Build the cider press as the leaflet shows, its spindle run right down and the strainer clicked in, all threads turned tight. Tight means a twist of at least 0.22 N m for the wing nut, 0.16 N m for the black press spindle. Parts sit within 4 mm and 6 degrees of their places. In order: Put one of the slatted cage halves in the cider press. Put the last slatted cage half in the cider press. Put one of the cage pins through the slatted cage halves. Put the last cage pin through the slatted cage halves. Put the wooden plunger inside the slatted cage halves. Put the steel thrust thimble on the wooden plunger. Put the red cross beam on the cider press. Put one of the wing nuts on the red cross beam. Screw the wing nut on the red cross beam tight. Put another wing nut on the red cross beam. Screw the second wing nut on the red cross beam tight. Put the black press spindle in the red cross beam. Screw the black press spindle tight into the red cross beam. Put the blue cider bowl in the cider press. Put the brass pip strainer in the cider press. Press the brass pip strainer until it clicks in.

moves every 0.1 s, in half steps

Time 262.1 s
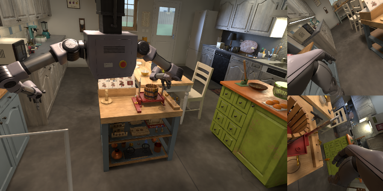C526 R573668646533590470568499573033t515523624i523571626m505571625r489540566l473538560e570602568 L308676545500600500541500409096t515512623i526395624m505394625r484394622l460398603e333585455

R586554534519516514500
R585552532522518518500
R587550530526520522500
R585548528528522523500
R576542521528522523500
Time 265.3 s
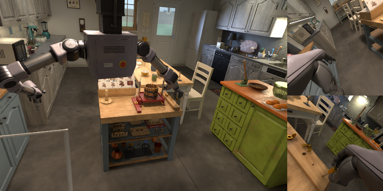C526 R603696657500600500587500550023t515528624i522564625m505567625r489540566l473538560e562612572 L308676545500600500541500409096t515512623i526395624m505394625r484394622l460398603e333585455

Rt500504500m500495500
Rt500504500i500495500m500495500
Rt500504500i499494500m500494500
Rt500505500i499494500m500494500
Rt500500499i500499500m500494500
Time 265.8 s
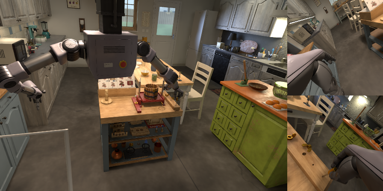C526 R603696657500600500587500550010t515532625i521557626m505558626r489540566l473538560e562612572 L308676545500600500541500409096t515512623i526395624m505394625r484394622l460398603e333585455

Rt500504499i500496499m500498499
Rt501511497i499494498m500497498r500500498l500500499
Rt501514496i499493497m500496497r500500497l500500497
R500496500r500500497
R500490500t502513496i499493497m500494497r500500497l500500497
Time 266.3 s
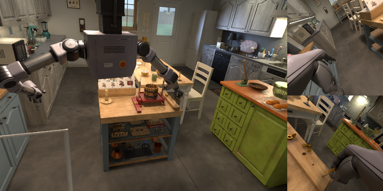C526 R603696657500600500587500550008t515534624i521556626m505558625r489540563l473538557e562612572 L308676545500600500541500409096t515512623i526395624m505394625r484394622l460398603e333585455

R500474500r500500497l500500498
R502456500i499492498r500500497l500500498
R500438504r500500497l500500498
R495428509500498498500t502515495i499491497m500493497r500501497l500501498
R480428518498498496500t502516495m500492497r500501497l500501498
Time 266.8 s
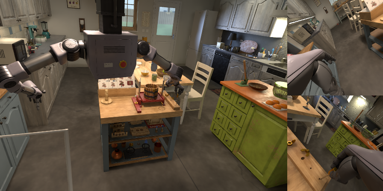C526 R603684658501600500586499550008t515534624i521555626m505557625r488541558l473538554e572599571 L308676545500600500541500409096t515512623i526395624m505394625r484394622l460398603e333585455

R461426532495498492500t502517495l500501498
R448430543495498492500r500501498
R438434550495498492500i499491496l500501499
R431436555497498492500
R429438553
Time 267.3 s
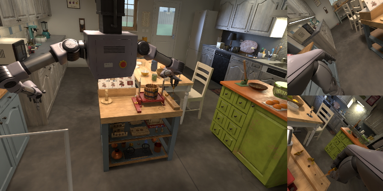C526 R589666669508600497585495552007t515534624i521555626m505557626r488542556l472539552e572594578 L308676545500600500541500409096t515512623i526395624m505394625r484394622l460398603e333585455

R426438551502502498500
R428438551502504500500
R422442549504504504500
R420446550505502506500
R422452549505502508500
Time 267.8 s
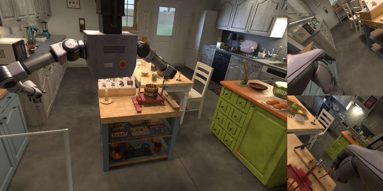C526 R569650682506600500587495550007t515534624i521555625m505557626r488542556l472540551e559608588 L308676545500600500541500409096t515512623i526395624m505394625r484394622l460398603e333585455

R421460554507502509500
R417468556509502509500
R415478556507502507500
R413488556505502508500
R411498554
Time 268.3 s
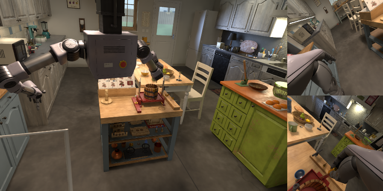C526 R547642697498600505588499548007t515534624i521555625m505557626r488542556l472540551e534617603 L308676545500600500541500409096t515512623i526395624m505394625r484394622l460398603e333585455

R416510546500500502500
R423522537496498498500
R442528525492496497500
R465528515491496495500
R484524505
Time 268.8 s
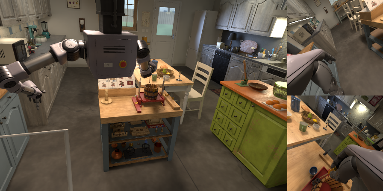C526 R530647705499600501587500550007t515534624i521555625m505557626r488542556l472540551e512617612 L308676545500600500541500409096t515512623i526395624m505394625r484394622l460398603e333585455

R494518501
R498512500
hold
hold
R502500500
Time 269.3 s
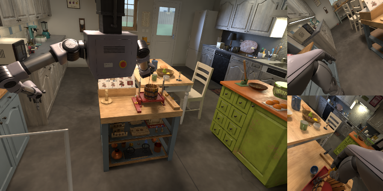C526 R529650706500600500587500550007t515534624i521555625m505557626r488542556l472540551e511617612 L308676545500600500541500409096t515512623i526395624m505394625r484394622l460398603e333585455

hold
hold
Ri499491497m500491495r500501500l500501499
hold
hold
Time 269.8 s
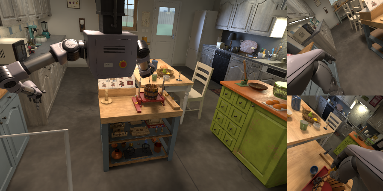C526 R529650706500600500587500550007t515534625i521555626m505557625r488543556l472540551e511618612 L308676545500600500541500409096t515512623i526395624m505394625r484394622l460398603e333585455

R500500500498500500500
R500502502
R500504504496500498500
R500506504
R500506504496500498500
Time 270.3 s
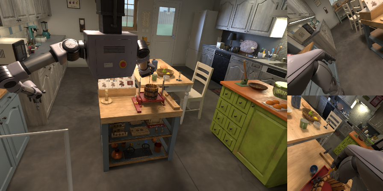C526 R529651706501600498587501550007t515534625i521555626m505557625r488543556l472540551e510616613 L308676545500600500541500409096t515512623i526395624m505394625r484394622l460398603e333585455

R502506502
R502504500
R500504500
hold
hold
hold
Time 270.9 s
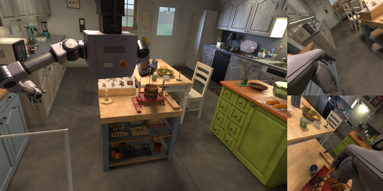C526 R529652706501600497587501550007t515534625i521555626m505557625r488543556l472540551e509616614 L308676545500600500541500409096t515512623i526395624m505394625r484394622l460398603e333585455

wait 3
R500500502
R498500504
R496498504
R496498504
hold
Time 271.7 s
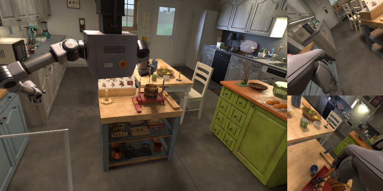C526 R529652707501600497587501550007t515534625i521555626m505557625r488543556l472540551e508615615 L308676545500600500541500409096t515512623i526395624m505394625r484394622l460398603e333585455

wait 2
R500500500
R500502500
R500504500
R500504500
R500506502
R500508502
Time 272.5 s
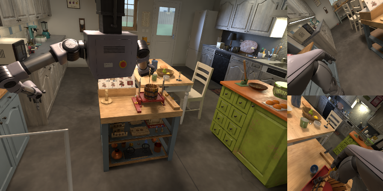C526 R529653707501600497587501550007t515534625i521555626m505557625r488543556l472540551e508615615 L308676545500600500541500409096t515512623i526395624m505394625r484394622l460398603e333585455

R498508500
R500506500
R500504500
hold
R500500500
Rt502517494i499492497m500492496
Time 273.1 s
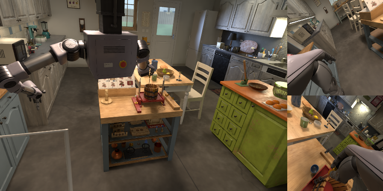C526 R529655707501600497587501550007t515534625i521555626m505557625r488543556l472540551e508616615 L308676545500600500541500409096t515512623i526395624m505394625r484394622l460398603e333585455

hold
hold
R500500500
R500502498
R502504496502500502500
R503506494504500502500
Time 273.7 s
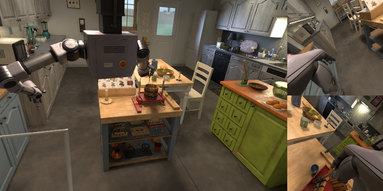C526 R529655707501600497587501550007t515534624i521555626m505557625r488543556l472540551e508616614 L308676545500600500541500409096t515512623i526395624m505394625r484394622l460398603e333585455

R503512494504500502500
R502518496
R502526498
R500530500502500500500
R500530500
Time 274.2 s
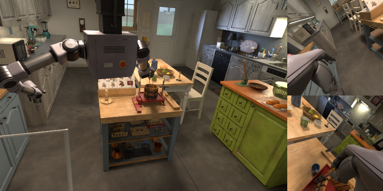C526 R529661706500600500587500550007t515534624i521555626m505557625r488543556l472540551e509618612 L308676545500600500541500409096t515512623i526395624m505394625r484394622l460398603e333585455

R500526500
R500518500
R500510500
R500506500
hold
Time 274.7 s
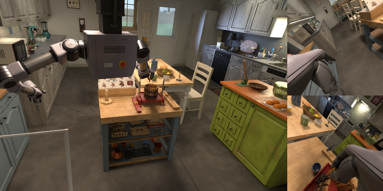C526 R529665706500600500587500550007t515534624i521555626m505557625r488543556l472540551e509619611 L308676545500600500541500409096t515512623i526395624m505394625r484394622l460398603e333585455

hold
R500500500
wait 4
R498502500
R498506500
R498510500
R500516500500500498500
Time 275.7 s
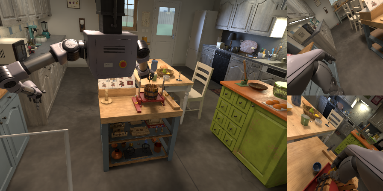C526 R529667706500600500587500550007t515534624i521555626m505557625r488543556l472540551e508619611 L308676545500600500541500409096t515512623i526395624m505394625r484394622l460398603e333585455

R500524500
R500530500
R500532500
R500530500
R498526498
